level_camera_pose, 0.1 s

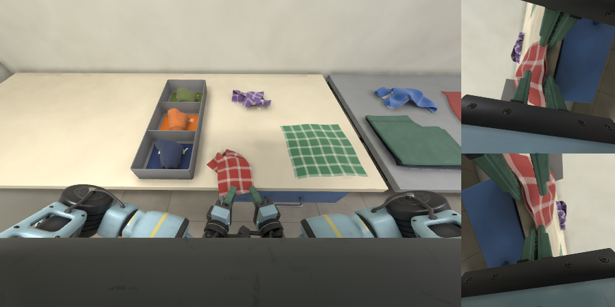R 76 546 238, -27 20 94, 0 -98 21, 2. L 8 541 230, 34 19 92, -1 98 -20, 24. Base. Head 0 54. Camera 1350, 0 81 59, 100 0 0
R519637309473520594500402521002 L502635308534519592499598480024 B500500500 E500500

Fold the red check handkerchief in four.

R519637309473521594500402522000
